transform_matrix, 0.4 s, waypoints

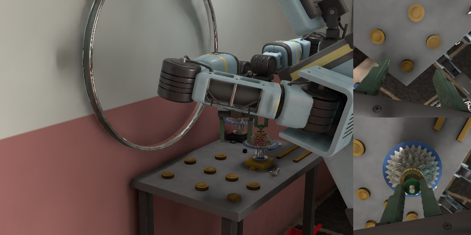R 410 -115 159, 0 1 -100, -81 -59 -1, 25. L 369 124 172, 1 0 -100, -86 -51 -1, 70. Base. Camera -356 1330 620, 60 -76 -26, -79 -62 -1
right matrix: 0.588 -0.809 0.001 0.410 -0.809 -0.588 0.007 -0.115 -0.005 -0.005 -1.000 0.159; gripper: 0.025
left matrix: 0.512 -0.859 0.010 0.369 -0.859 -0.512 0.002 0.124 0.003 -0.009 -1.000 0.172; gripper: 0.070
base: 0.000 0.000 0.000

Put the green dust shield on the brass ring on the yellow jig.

right matrix: 0.588 -0.809 0.007 0.410 -0.809 -0.588 0.015 -0.115 -0.008 -0.015 -1.000 0.140; gripper: 0.035
left matrix: 0.512 -0.859 0.009 0.369 -0.859 -0.512 0.002 0.124 0.003 -0.009 -1.000 0.173
